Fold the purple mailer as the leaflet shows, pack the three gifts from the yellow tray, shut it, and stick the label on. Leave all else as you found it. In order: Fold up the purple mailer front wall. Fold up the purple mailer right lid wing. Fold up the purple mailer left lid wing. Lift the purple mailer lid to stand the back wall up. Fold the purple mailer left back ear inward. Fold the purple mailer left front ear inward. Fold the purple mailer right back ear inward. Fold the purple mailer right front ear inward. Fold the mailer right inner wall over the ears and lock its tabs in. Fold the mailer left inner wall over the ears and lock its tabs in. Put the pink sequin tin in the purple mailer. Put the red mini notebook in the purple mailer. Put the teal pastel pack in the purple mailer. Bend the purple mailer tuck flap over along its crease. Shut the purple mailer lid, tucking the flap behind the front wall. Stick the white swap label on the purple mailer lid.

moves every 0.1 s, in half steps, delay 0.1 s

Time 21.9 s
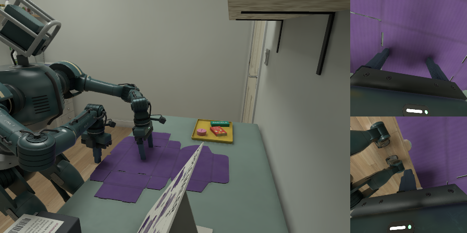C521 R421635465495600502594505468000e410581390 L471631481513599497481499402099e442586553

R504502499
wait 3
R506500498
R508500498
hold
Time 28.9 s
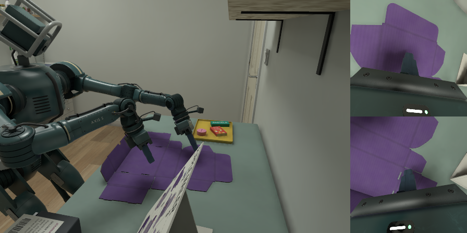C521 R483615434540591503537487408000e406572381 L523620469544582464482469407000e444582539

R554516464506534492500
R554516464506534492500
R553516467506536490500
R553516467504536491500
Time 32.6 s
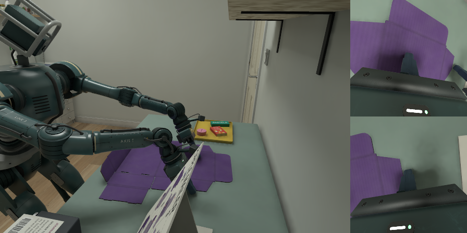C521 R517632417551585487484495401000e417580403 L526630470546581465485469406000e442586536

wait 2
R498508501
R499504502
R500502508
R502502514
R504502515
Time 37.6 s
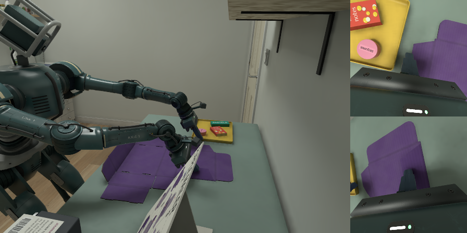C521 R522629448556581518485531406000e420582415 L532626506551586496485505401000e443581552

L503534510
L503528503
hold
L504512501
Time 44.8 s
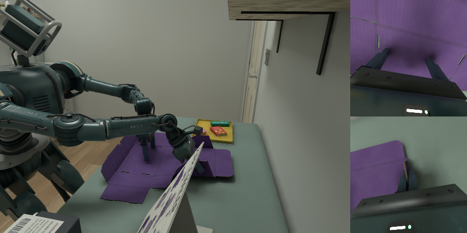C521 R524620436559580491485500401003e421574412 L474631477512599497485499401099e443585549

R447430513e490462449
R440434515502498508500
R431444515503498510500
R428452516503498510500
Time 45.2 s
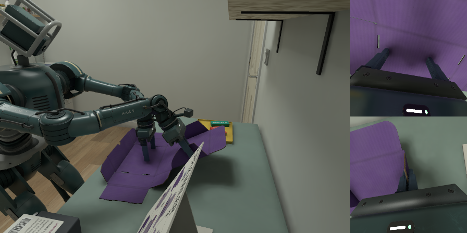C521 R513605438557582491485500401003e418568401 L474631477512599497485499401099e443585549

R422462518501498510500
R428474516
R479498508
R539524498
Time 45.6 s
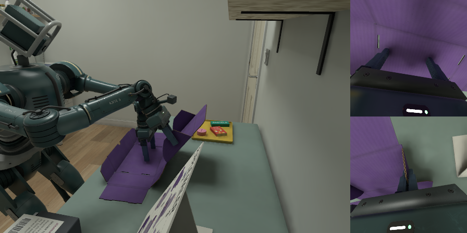C521 R499597440556583491485500401003e415566394 L474631477512599497485499401100e443585549

R571542493501498502500
R576544491
R572552488497498490500
R563556489499500490500 L499520502
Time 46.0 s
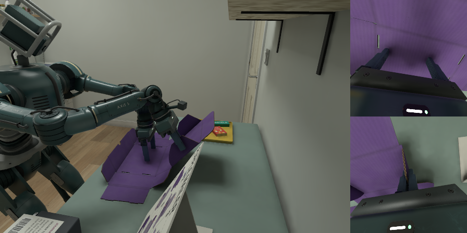C521 R512605439553585492486500401003e420569405 L475631477513599497486499401100e443585549

R539540491 L499506502
L498492509
L497482540
L497478571
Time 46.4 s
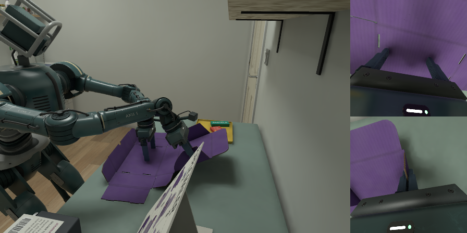C521 R519611438555583492486500401002e421572409 L474630479512599498485500401100e442585552

L496484590
L497490594
L497496594
L500502596e471490581
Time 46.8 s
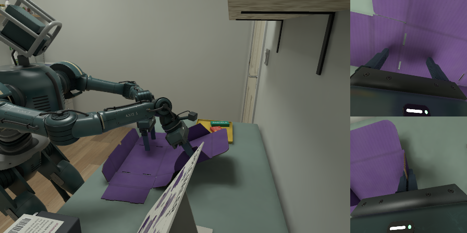C521 R518611437555583492486500401002e420571409 L473627498513599498485500401100e438584570

L501506593
L504510588
L500518554
L501526518
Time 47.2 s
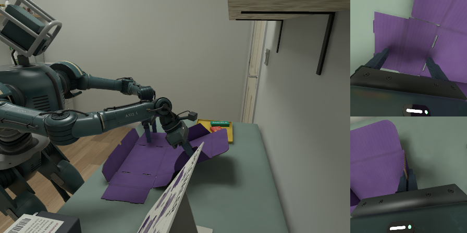C521 R518611437555583492485500401002e420571409 L473628516513599498486500401100e431583584

L500526500
L502520499
L500520500
L500526500
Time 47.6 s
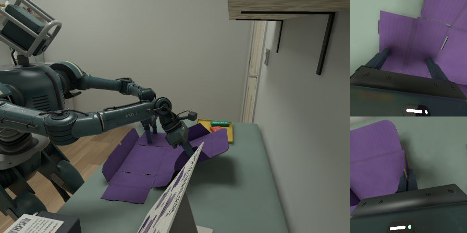C521 R518611438556583492486500401002e420571409 L473631517513599497485499401100e431584584

hold
hold
R476478505501500502500e495484474
R447450511
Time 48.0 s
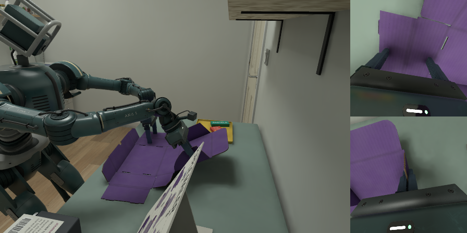C521 R517609437556582492485500401002e420570407 L473631517513599497485499401100e431584584

R421442516500498506500 L501526502502498501500
R412452520501498510500
R406462522
R403474523e474486453
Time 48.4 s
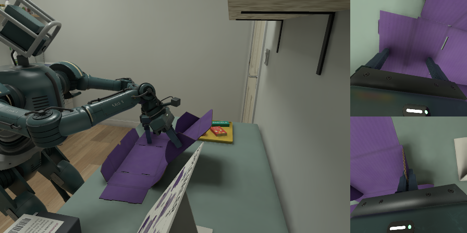C521 R500598439556582491484500401003e415567394 L473631517512599497484499401100e431584584

R401488524e473492454
R400500522501496504500e474498458
R398514522499496498500
R400526522497498490500
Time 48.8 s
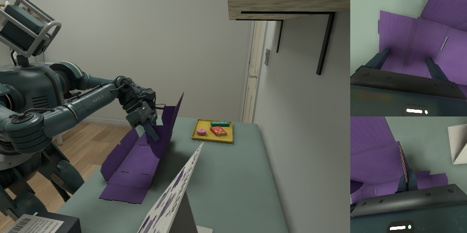C521 R480595442560580491485501401003e409566384 L473631517512599497484499401100e431584584

R405542522495498483500
R410554521494498477500
R416568517493496475500
R426578517493496475500e485546490
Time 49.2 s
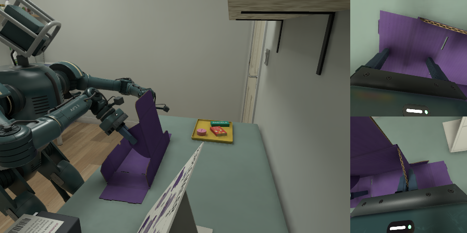C521 R461603445575565489485501401003e403574378 L473631517513599497484499401100e431584584

R435588514495498481500
R449588512497498488500
R471564508
R493528506
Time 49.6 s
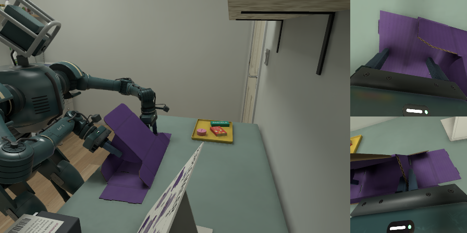C521 R450617447583554488485501401003e401584378 L473631517513599497484499401100e431584584

R521482500501498510500
R541452497500498516500
R557434495502498522500e512438499
R562434493505500524500
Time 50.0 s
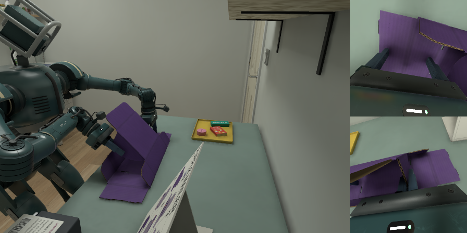C521 R456610447576564488486499401002e403576379 L473631517513599497485499401100e431584584

R570438489506500523500 L501526502
R575446487506500523500
R583456485506500523500
R587466484506502521500
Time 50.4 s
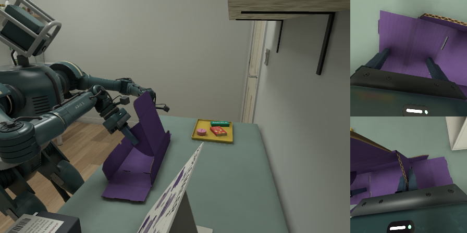C521 R471599445560580491486499401003e407568382 L474631517513599497486499401100e431584584

R589476484506502513500
R591486483503502503500
R595496482e521492531
R589504484501500496500
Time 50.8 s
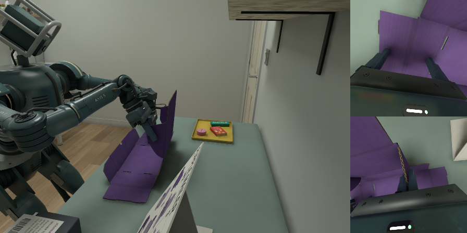C521 R488596442551586493486500401003e413565390 L474631517513599497487499401100e431584584

R557504488
R527504492498502494500
hold
hold
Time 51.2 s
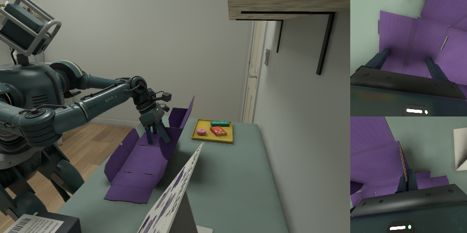C521 R495597441552585493486500401003e414565393 L474631517513599497487499401100e431584584

R503502495499502496540 L496526501502502501460
R503502495499502496540 L496526501502502501460
R503502497499502496540 L496526501502502501460
R502504501499500498540 L499528502503502503460
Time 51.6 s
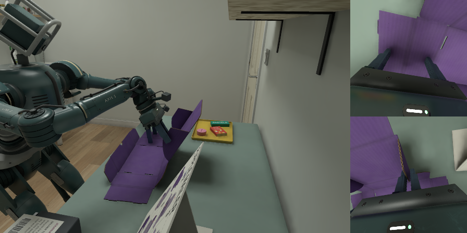C521 R495596441553585493486501401020e414565393 L474631517513599497487499401082e431584584

R502504501498500501540 L499528502503502503460
R502504499498500501500 L499528504502502501460
L498528507502500501460
L497528505503500503460
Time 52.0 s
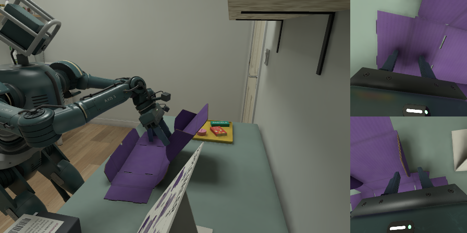C521 R495596441553584492486500401056e414565393 L474631517513599497486499401046e431584584

L497528505503500503460
L499528504502500501463
hold
hold
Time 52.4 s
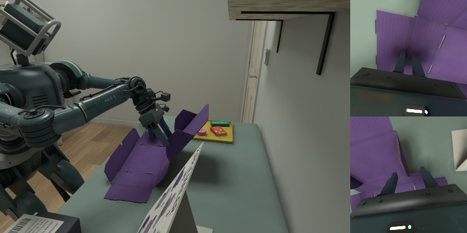C521 R495596441553584492486500401060e414565393 L474631516513599497485499401010e431584584

hold
hold
R497500503
R461492511
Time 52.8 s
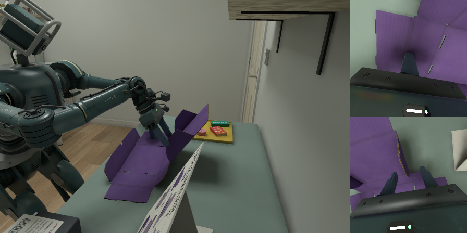C521 R495596441553584492486500401060e414565392 L474631516513599497485499401000e431584584

R423486521 L499524504
R405500531e478500467 L500506506e499508498
R403524539e485508475 L504484507e504490501
R410544542501500502500e493516490 L512464507497500503500
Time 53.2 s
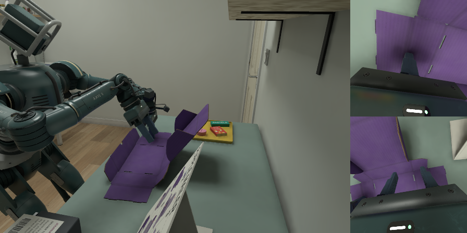C521 R477597447553584492486500401060e410565387 L474631517512599498485500401000e431584584

R420556541502500506500 L519450507490500503500
R443568535503500520500 L525456510482500503500
R467574530505500534500 L533462514476500505500
R484580525507500540500 L540468516472500506500
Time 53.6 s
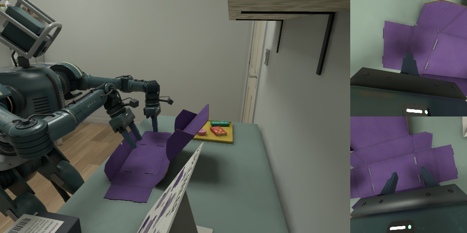C521 R464610454542590494486500401060e411571388 L479621519510599487485488402000e430581586

R494582522507500540500 L539474514474500505500
R497582519506500538500 L525486510484500502500
R499578519506500536500
R499560513504500522500e506522523
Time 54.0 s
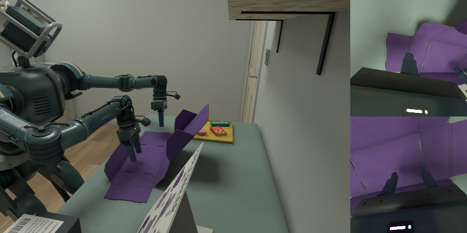C521 R463627458516599498486500401060e414579396 L484617522507596475486476404000e429581588

R499542504
R499526498500500500500
R499520498
R502518499
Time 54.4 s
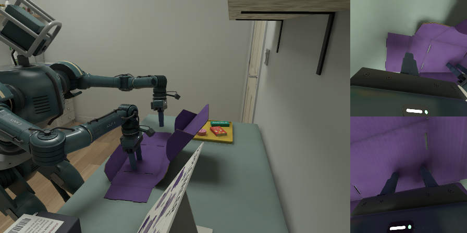C521 R463632459512599499486501401060e414581397 L484617522508596475486476404000e429580588

R502524499
R501526498
hold
hold
hold
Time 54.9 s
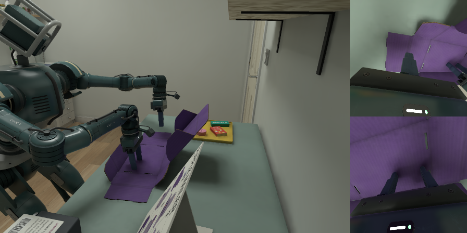C521 R463632459512599499486501401060e414581397 L484617522508596475486476404000e429580588

hold
L502500499501500502500
hold
L502500499
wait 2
L534514497492500502500
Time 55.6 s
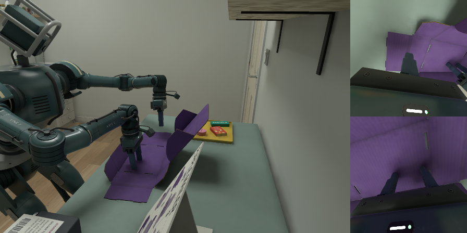C521 R463632459512599499486501401060e414581397 L484617522507597475486476404000e429580588

L567526494485500504500
L583534491481498505500
L580532488481498505500
L569532481480500503500
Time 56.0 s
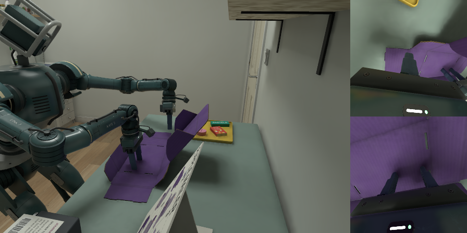C521 R463632459512599499486501401060e414581397 L498622520504593463488464408000e434583580

L555532472476500505500
L531530462472500504500
L510526456466500505500
L498522455464500504500
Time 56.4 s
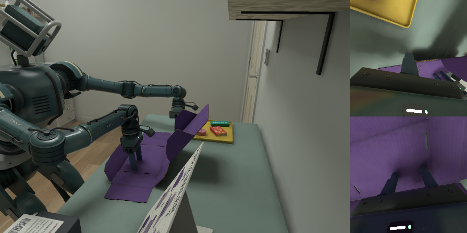C521 R463632459512599499486501401060e414581397 L505628513501584445489446417000e436588572

L492518457466498505500
L476502465480500503500
L455490473e479506537
L437482474506502498500e475498551
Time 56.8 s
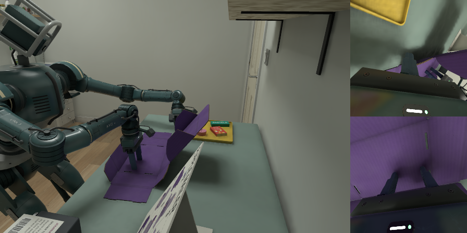C521 R463632459512599499486501401059e414581396 L502626510501574433490433426000e433591576

L432484471517498495500
L434490458525496491500
L444496447527494486500
L455506436527494484500
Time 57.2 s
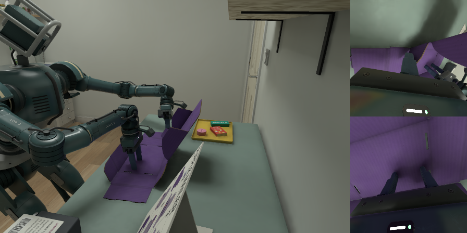C521 R463632459513599499486501401059e414582397 L489621504509582444489445417000e429589584

L477510434523490479500
L497508437520488474500
L512514439515488471500
L529524446509488473500
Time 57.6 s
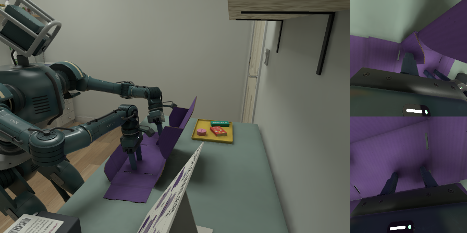C521 R463632459512599499486501401059e414581397 L487623490529586458488460409000e434589576

L538528458504490476500
L528522475500494485500
L512510490
L504504499499500498500
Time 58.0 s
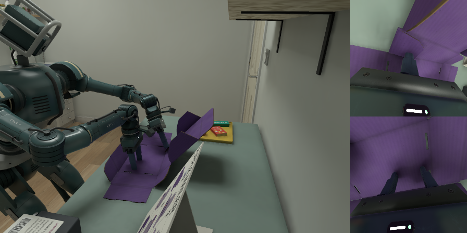C521 R463632459512599499486501401059e414581397 L492626484540583461488463408000e435591571

hold
hold
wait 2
L504506501
hold
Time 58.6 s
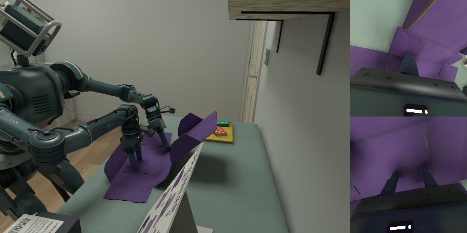C521 R463632459512599499486501401059e414581397 L492626484541582461487463408000e435591572

hold
L502504501
hold
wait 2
L461490509503500503500
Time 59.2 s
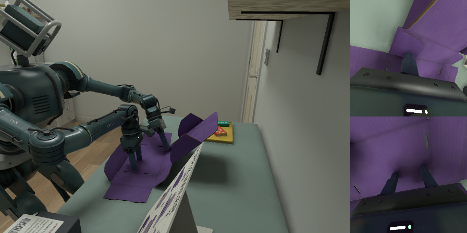C521 R463632459512599499486501401059e414581397 L492627485541582461487463408000e435591572

L419476516506502507500e491484534
L399468526508504508500e487478543
L406464535508502508500e485476544
L423458553508502508500
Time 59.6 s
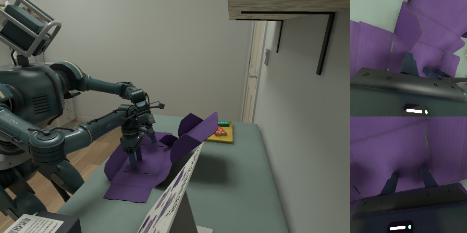C521 R463632459512599499486501401059e414581397 L474620490537586464488467407000e432588580

L438452569508504508500
L441456579508504508500
L437464578508502506500
L424484571505502505500
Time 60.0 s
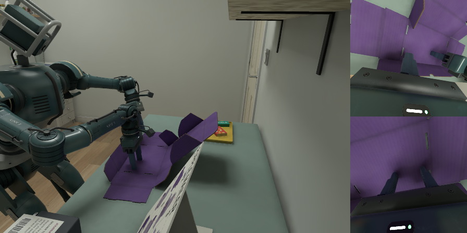C521 R463632459512599499486501401059e414581397 L460611505532589469487471405000e425581593

L418504562
L427532545
L449556527501500504500
L487580499
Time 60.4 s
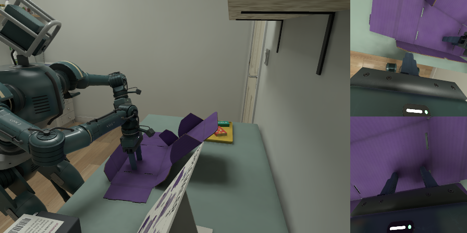C521 R463632459512599499486501401059e414581397 L445617514531590469487472405000e413580604

L518586483
L545552490498502507500
L559508504494504514500e508490498
L567484502491506519500
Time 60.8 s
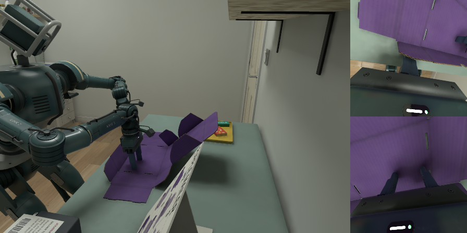C521 R463632459512599499486501401059e414581397 L452627513526591467487470406000e414584602

L567484488491506521500
L562488468496508522500
L551490453498508521500
L533494439500508521500
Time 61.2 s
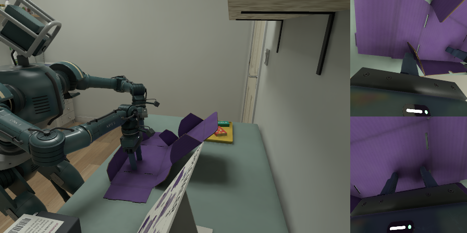C521 R463632459512599499486501401059e414582397 L464624508509592463487464408000e423585593

L515498434499506519500
L494504435500506516500
L477510440501504512500
L459516451502502508500
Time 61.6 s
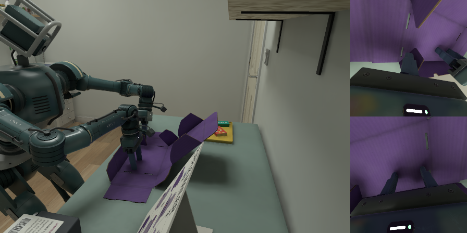C521 R463632459512599499486501401059e414582397 L464624494496593463488463408000e432587581

L451520466
L466516482
L492508492
L530498496
